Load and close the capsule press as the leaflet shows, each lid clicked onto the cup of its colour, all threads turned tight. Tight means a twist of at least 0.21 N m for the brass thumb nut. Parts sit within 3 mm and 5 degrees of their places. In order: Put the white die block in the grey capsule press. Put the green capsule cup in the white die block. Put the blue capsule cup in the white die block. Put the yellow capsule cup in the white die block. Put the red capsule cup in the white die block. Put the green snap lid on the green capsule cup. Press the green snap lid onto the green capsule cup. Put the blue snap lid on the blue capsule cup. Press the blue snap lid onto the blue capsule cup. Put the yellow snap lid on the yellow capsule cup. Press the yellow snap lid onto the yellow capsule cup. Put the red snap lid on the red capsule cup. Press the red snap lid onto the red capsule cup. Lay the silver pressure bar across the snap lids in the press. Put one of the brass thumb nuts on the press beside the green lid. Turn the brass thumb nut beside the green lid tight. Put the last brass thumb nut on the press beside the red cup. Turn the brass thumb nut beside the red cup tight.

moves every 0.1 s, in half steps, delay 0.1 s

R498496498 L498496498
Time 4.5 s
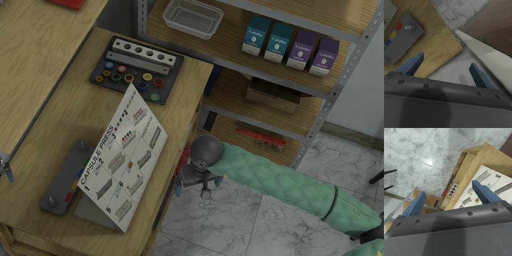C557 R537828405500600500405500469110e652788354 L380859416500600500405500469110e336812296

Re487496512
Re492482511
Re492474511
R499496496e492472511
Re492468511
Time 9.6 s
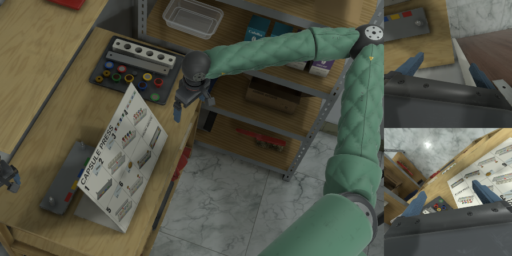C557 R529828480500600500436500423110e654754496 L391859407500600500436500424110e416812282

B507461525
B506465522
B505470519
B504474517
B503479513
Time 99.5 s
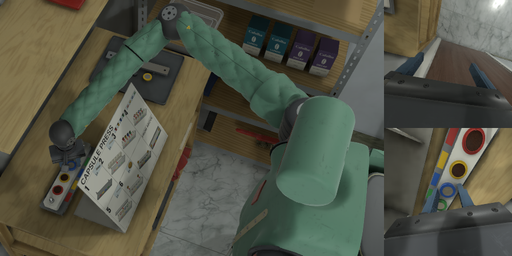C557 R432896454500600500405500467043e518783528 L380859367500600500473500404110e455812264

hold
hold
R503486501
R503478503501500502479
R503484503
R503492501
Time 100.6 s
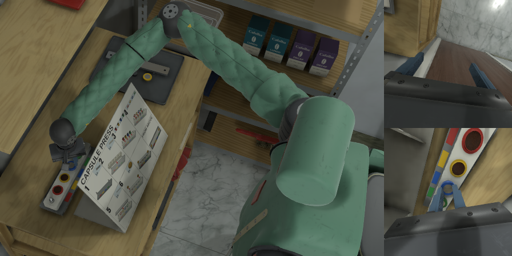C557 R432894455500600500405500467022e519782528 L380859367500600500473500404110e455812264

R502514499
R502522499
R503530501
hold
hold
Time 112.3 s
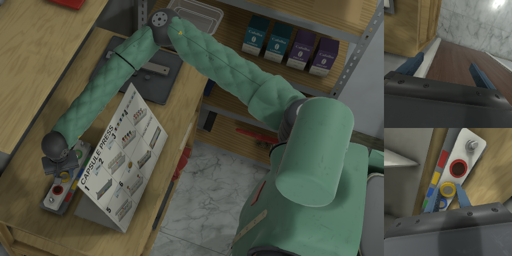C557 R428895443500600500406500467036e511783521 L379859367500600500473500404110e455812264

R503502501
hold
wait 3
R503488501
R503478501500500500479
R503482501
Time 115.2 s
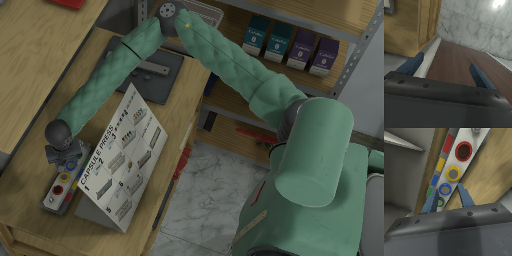C557 R432888458500600500405500468045e521778531 L380858366500600500473500404110e455812264

R531498602e553504541
R532498599e552504537
R533498597e550504533
R533498597500502500500e552506533
R532496599e545504527
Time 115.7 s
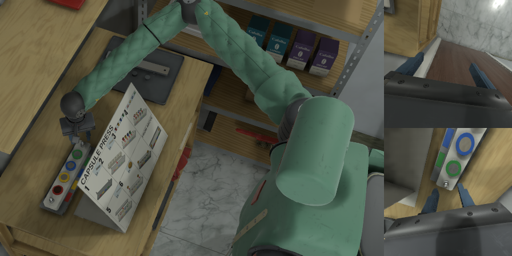C557 R440888485500600500405500469045e539776544 L380859367500600500473500404110e455812264

R531498597
R531496597
R533500597
R530498596e535502516
R531498597 Le494506517
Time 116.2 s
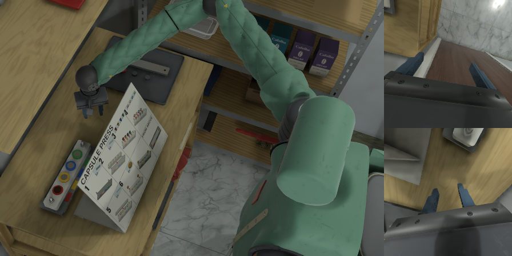C557 R448889510500600500405500469045e556776552 L380859367500600500473500404110e454812264

R531498597e536508513
R532498593e535514512
R534504599502502499500e530516509
R530500594e517508506
R532504595e519508505
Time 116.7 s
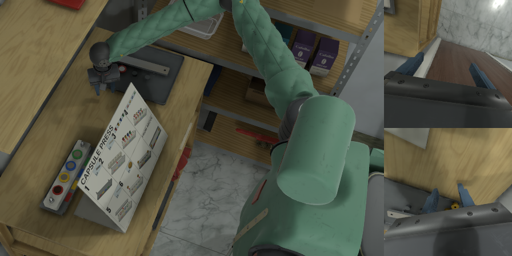C557 R456889538500600500405500470045e569776557 L380859367500600500473500404110e455812264

R530502596
R531504597500502500500
R531508591
R527506582
R522506564
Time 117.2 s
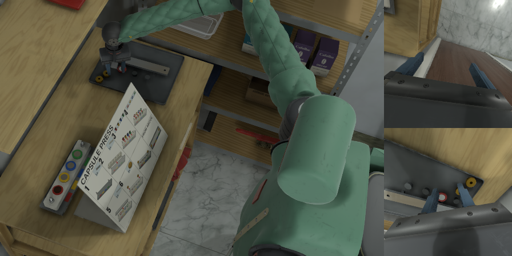C557 R464892566500600499405500470045e578778559 L380859367500600500473500404110e455811264

R518504549
R512502530
R507500517
hold
hold
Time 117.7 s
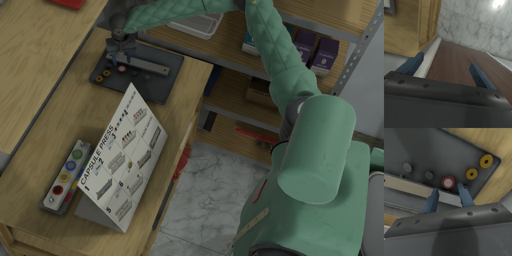C557 R467894575500600500405500470045e579780559 L380859367500600500473500404110e455811264

hold
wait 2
R502494495
R501494493
Re476502495
hold
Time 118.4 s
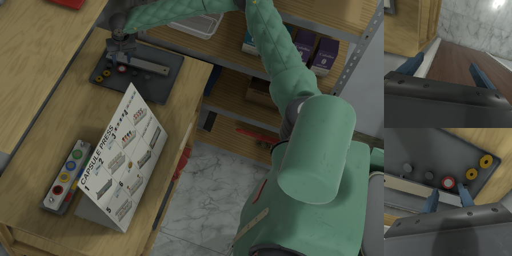C557 R467894574500600500405500470045e579779559 L380859367500600500473500404110e455812264

hold
R502522499
R502548499
R501544497
R501526497
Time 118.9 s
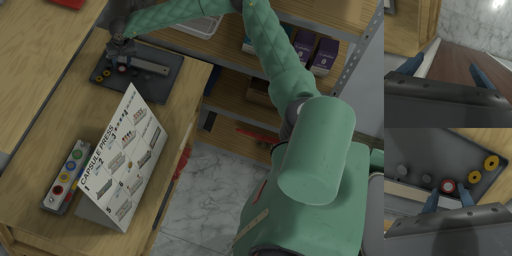C557 R466902574500600500405500470045e576782558 L380859367500600500473500404110e455812264

R501512497
R503506497
hold
hold
R502496499500502500497
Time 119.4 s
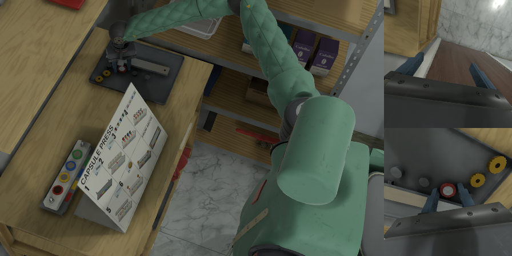C557 R466904574500600500405500470045e576783558 L380859367500600500473500404110e455812264

R502496499500502500496
hold
R501496497501500502497
hold
R502494499500500500497
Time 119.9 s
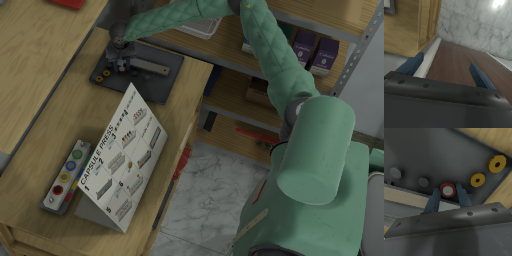C557 R466905574500600500404500471038e576784558 L380859367500600500473500404110e455812264

hold
R501496497500500500497
hold
hold
R501494497502500499496
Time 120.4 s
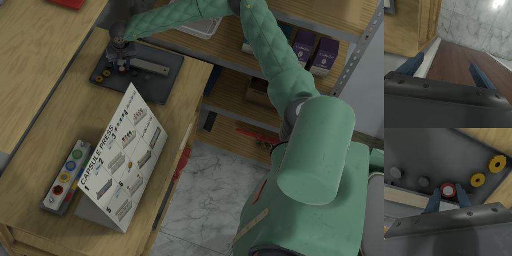C557 R466904574500600500404500471036e576784558 L380859367500600500473500404110e455812264

R501494497502500499508
hold
hold
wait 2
R503484497
R502470495500498500500
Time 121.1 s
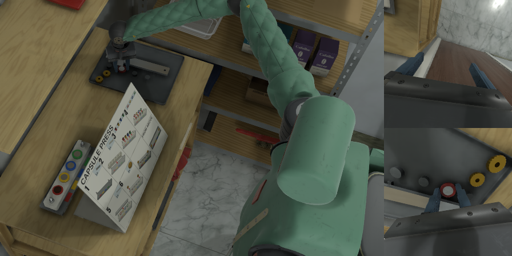C557 R466903574500600500404500471036e576783558 L380859367500600500473500404110e455812264

R498460484e486490497
R493456466e481488497
R482456440e476490495
R476464419e467494492
R472470405e457492490
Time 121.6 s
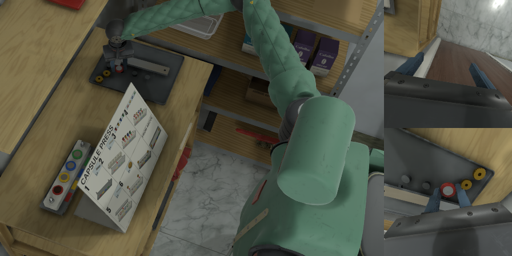C557 R463893562500600500405500470036e576778559 L380859367500600500474500404110e455812264

R472476399e454498488
R473478401e449498486
R473484403e444502484
R470482400498498501500e439496482
R473488401
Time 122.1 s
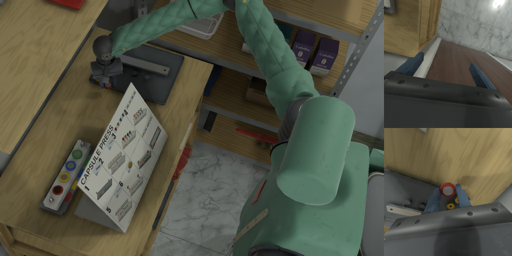C557 R454889533500600500405500470036e567776556 L380859367500600500473500404110e455812264

R470486400
R472490399
R473490401
R473490401e427504469
R472492399e426502467
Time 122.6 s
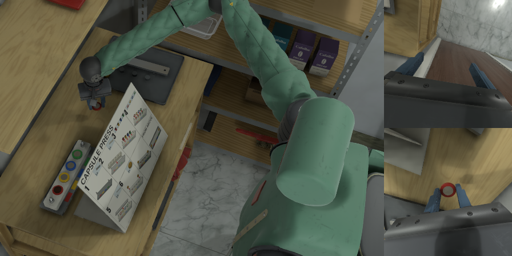C557 R447887508500600500405500470036e553775551 L380859367500600500473500404110e455812264

R470492400500498500500e422506463 Le496504517
R472496399e423514460
R471492402e422510456
R473498401e420512453
R471496397
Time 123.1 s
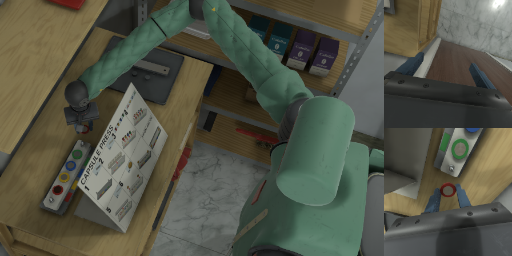C557 R438887481500600500405500469036e536775542 L380859367500600500473500404110e455812264

R473496401
R471494404
R472498399
R473498401501498502500e425512438
R471498402e425510433
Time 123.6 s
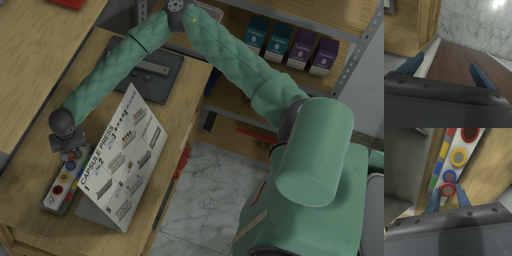C557 R430887454500600500405500468036e518777528 L380859367500600500473500404110e454812264

R471498404
R478498414
R481498432
R487498451
R493498466
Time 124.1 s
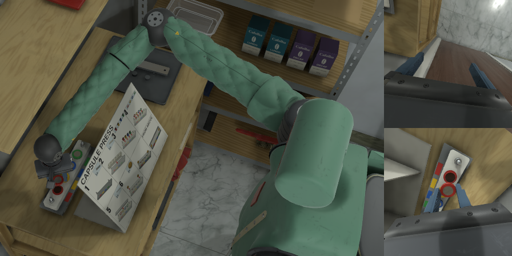C557 R424887432500600500405500468036e505779515 L379859367500600500473500404110e454812264

R498496486
R501496497
hold
R503498501
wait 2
R503498503
